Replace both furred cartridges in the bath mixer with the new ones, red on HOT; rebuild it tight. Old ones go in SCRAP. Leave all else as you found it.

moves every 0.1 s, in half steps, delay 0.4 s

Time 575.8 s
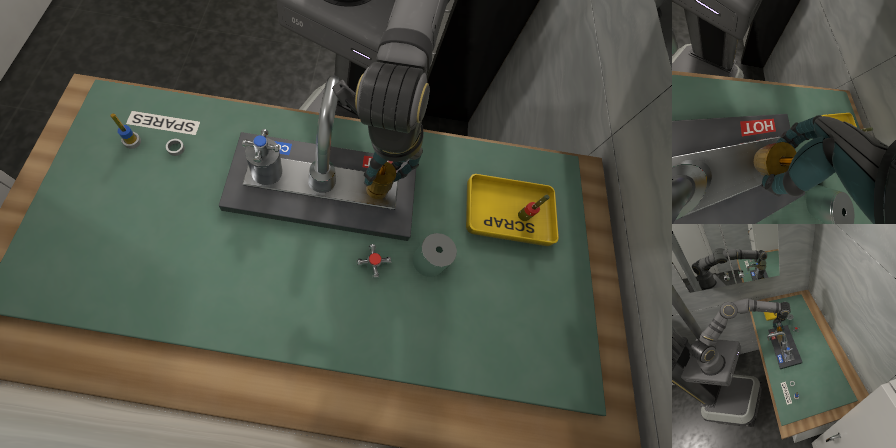C567 R527631326467594491591534526039t512514604i521565605m506566605e538562394

R494500495500652500500
R493500497500652500500
R493500497500654500500
R493500499502654501500
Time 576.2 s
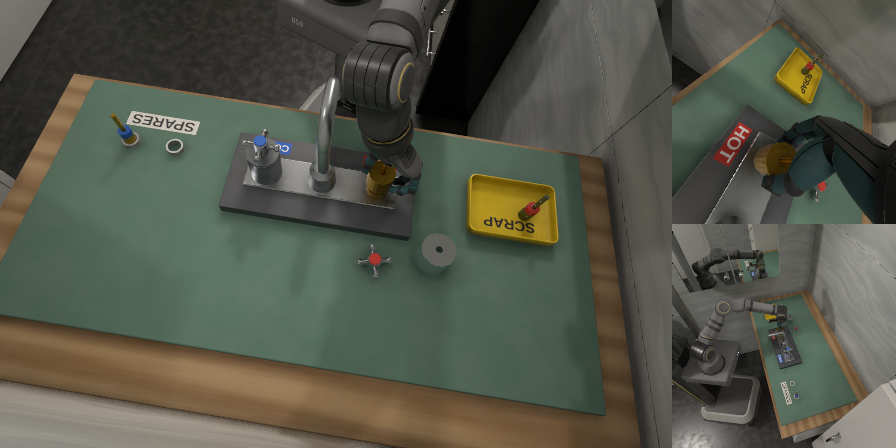C567 R527631325472594519578534448039t512514604i521565605m505566605e544560399

R492500501502654501500
R492500501502652501500t505521496
R492500504502652501500
R493500505502652501500
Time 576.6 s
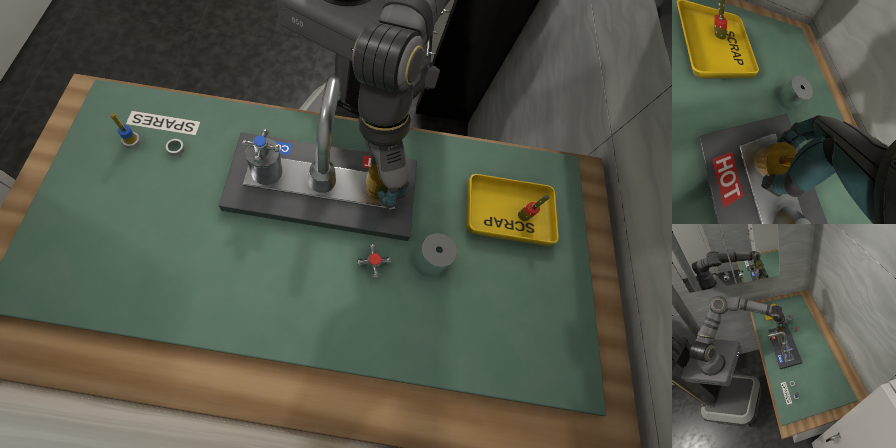C567 R527631325497594534511534407039t512514604i521565605m505566605e552562404

R495500506502654501500e516542493
R495500506502654501500e500526484
R498500506503654500500e485512475
R498500506503654500500e474506469
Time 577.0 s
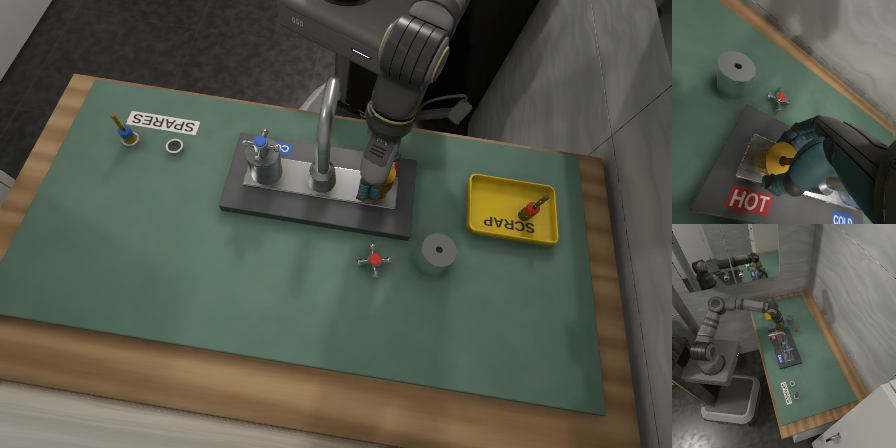C567 R526631326524594525437534431039t513513604i521565605m505566605e560571406

R499500507503654500500
R499500507501650498500e463504463
R501500506501640498500e459498464
R502500504501624498500e456486469
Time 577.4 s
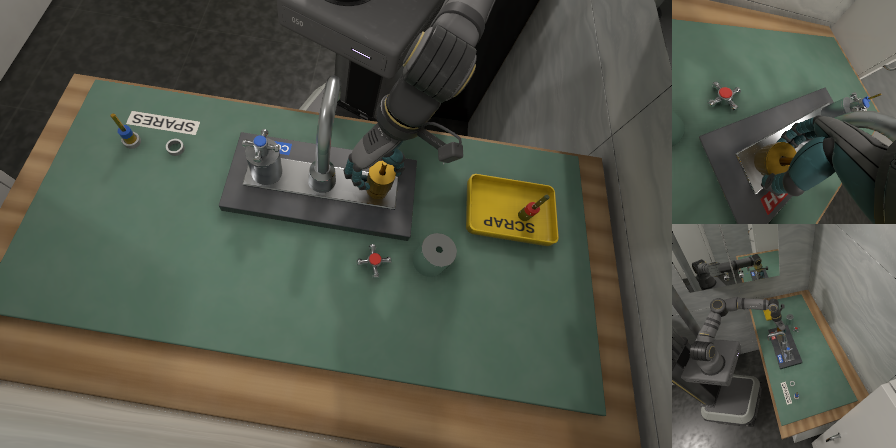C567 R527632326534594498406534503039t512514604i521565605m505566605e560574403

R500500503501586498500
hold
hold
hold
